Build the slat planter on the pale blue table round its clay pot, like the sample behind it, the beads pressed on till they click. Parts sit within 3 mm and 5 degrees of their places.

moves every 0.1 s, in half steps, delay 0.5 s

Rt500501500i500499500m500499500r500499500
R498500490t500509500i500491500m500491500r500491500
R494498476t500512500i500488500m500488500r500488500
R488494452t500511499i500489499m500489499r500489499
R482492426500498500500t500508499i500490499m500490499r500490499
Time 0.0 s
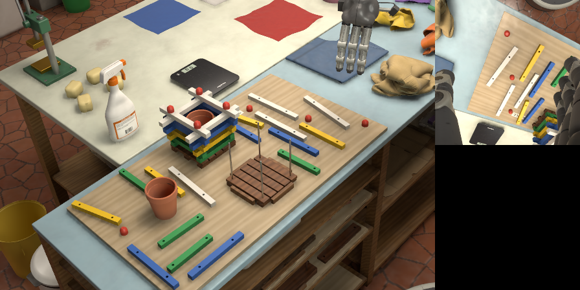C539 R581734638500600500458500409153t500408676i530590678m500590678r470590678e627637555

R478490406t500507500i500489500m500489500r500489500
R476490398500498500500t500506500i500488500m500488500r500488500
R474490398t500507500i500488500m500488500r500488500
R474490396t500508499i500488500m500488500r500488500
R476490398498498500500t500508499i500488500m500488500r500488500
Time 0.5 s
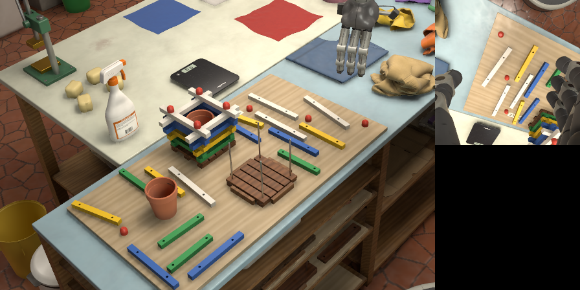C539 R578734628500600500459500409131t500421676i530575678m500575678r470575678e628634548

R478492404t500509500i500488500m500488500r500488500
R480494424t500510500i500488500m500488500r500488500
R488496450t500511500i500488500m500488500r500488500
R494498476t500511500i500488500m500488500r500488500
R498498492t500511500i500488500m500488500r500488500
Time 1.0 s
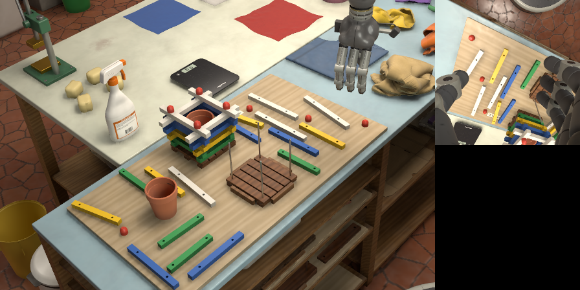C539 R572731599500600501460501408102t500432676i530556678m500556678r470556678e632628527

Rt500510500i500488500m500488500r500488500
Rt500512500i500488500m500488500r500488500
Rt500512500i500490500m500490500r500490500
Rt500512500i500495500m500495500r500495500
Rt500512500i500497500m500497500r500497500
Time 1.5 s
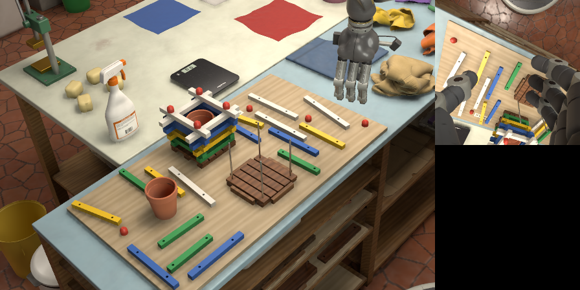C539 R569730586500600500460500408070t500446676i530538678m500538678r470538678e634627519

Rt500512500
Rt500502500 B500500501
Rt500511497i500493498m500493498r500493498 B500500508
Rt500505500i500499500m500499500r500499500 B500500519
B500500531
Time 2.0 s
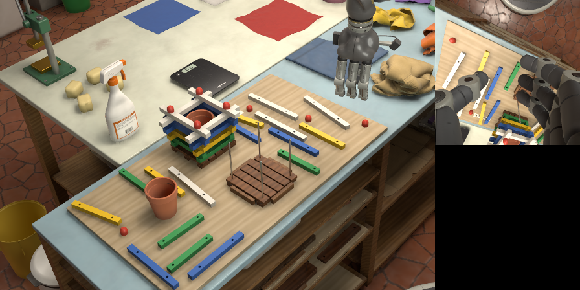C539 R569730587500600500460500408041t500462676i530526678m500526678r470526678e634628520

R498500498t500505499i500499500m500499500r500499500 B500500541
R498500498500498498500t500501500i500502500m500502500r500502500 B500500550
B500500558
R500500500500500500500 B500500565
R500500498 B500500570
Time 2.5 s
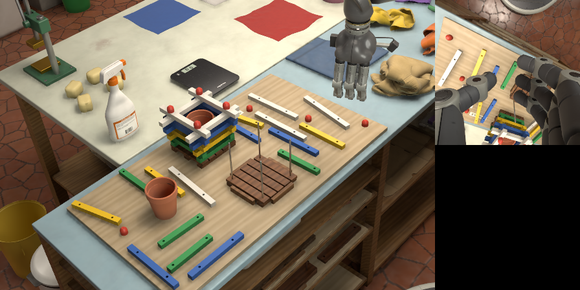C539 R566730583500600500464500407027t500472675i530522677m500522677r470522677e634628519

B500500574
B500500575
B500500575
B500500573
B500500569
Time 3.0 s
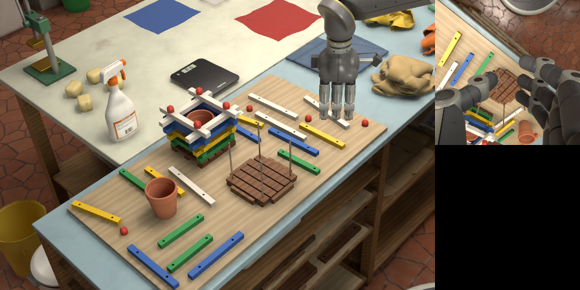C539 R550730559500600500489500401028t500473675i530525678m500525678r470525678e631628514

B500500563
B500500556
B500500548
R500500502 B500500538
B500500527
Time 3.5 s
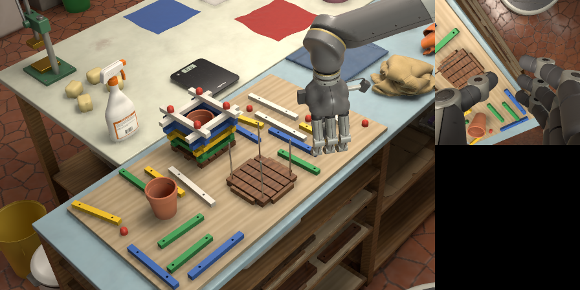C539 R540730527500600500517500402028t500473675i530525678m500525678r470525678e630628507

B500500516
R500500502 B501500506
B508500500
B520500499
B533500499
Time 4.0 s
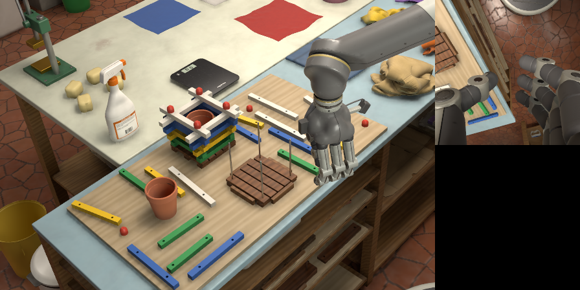C539 R538730508500600500534500406028t500473675i530525678m500525678r470525678e631628503

B544500500
B552500500
B557500500
B561500500
B562500500
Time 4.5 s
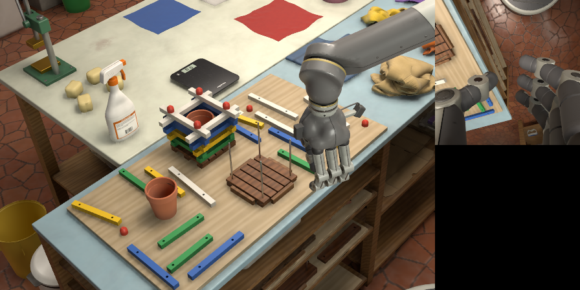C539 R530730504500600500535500406028t500473675i530525678m500525678r470525678e623628500

B559500500
B554500501
B547500501
B537500500
B526500500
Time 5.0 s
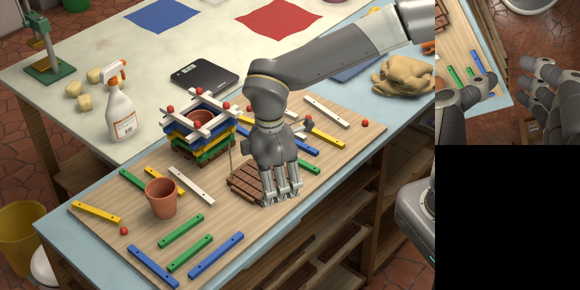C539 R499730494500600500535500406028t500473675i530525678m500525678r470525678e593628490

R504498502 B514500500
B504500498
B500500492
B500500483
B501500474
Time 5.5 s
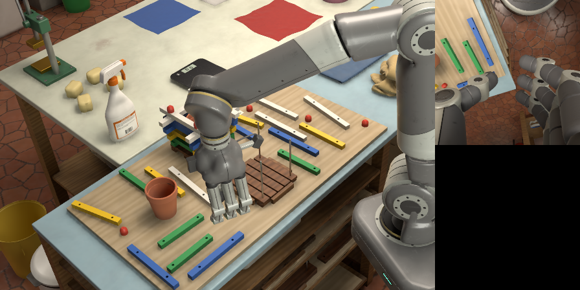C539 R477730486501600500535500406028t500473675i530525678m500525678r470525678e570628482

R498500502 B502500466
B503500458
R500500502 B503500451
B503500444
B504500438
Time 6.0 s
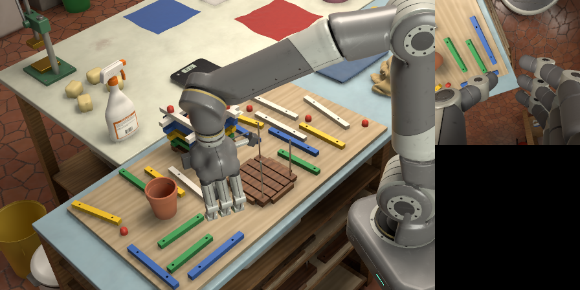C539 R476730491500600500531500405028t500473675i530525678m500525678r470525678e569628483

R500500500500502500500 B504500433
R500500500 B505500429
B505500425
B505500423
B505500421
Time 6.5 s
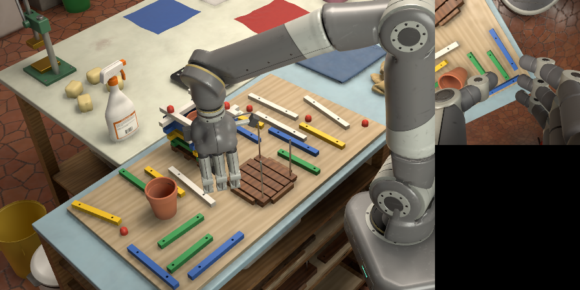C539 R478730514500600500511500401028t500473675i530525678m500525678r470525678e566628487

B505500420
R500500502 B505500420
B505500422
B505500424
B504500427
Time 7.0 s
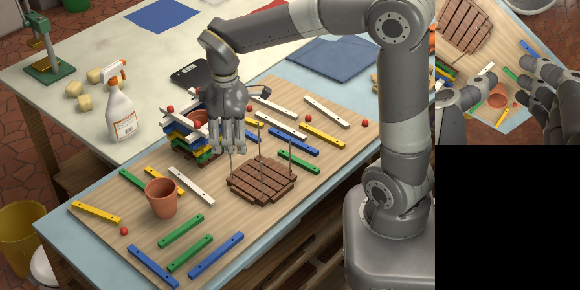C539 R488730546500600500481500402028t500473675i530525678m500525678r470525678e565628494

R500500498 B504500431
B504500437
B504500442
B504500449
B503500456
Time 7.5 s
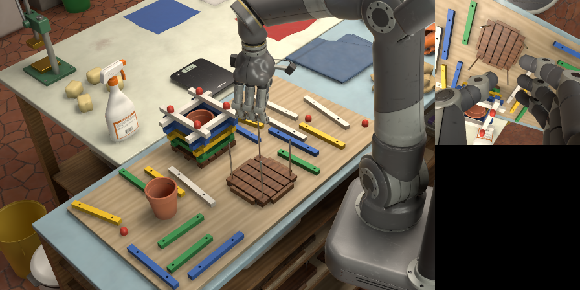C539 R507730574500600500453500412028t500473675i530525678m500525678r470525678e566628502

B502500464
B502500472
R498500498 B502500480
B501500489
R498500500500498500500
